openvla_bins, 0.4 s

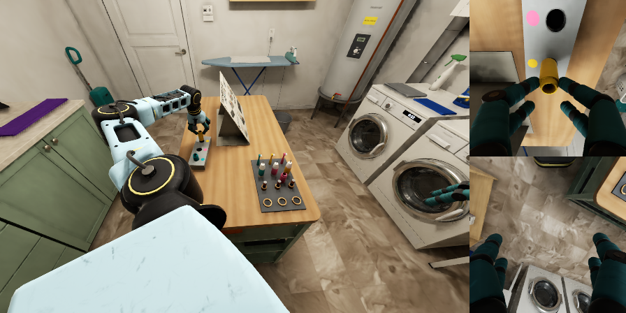R 477 129 305, 0 70 71, -52 -61 60, 112, tips 19 -66 131, 19 66 131, -19 66 131, -19 -66 131. L -180 -141 823, -1 47 88, -100 4 -3, 21, tips 19 20 131, 19 -17 131, -19 -26 131, -19 26 131. Base. Head 59 45. Camera 595, 0 -70 -71

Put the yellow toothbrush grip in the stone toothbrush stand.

128 128 128 128 128 128 255 128 128 128 128 128 128 128 128 128 128 128 128 126 129 133 128 128 129 14 128 128 128 128 128 128 128 128 128 128 128 128 128 128 128 128 128
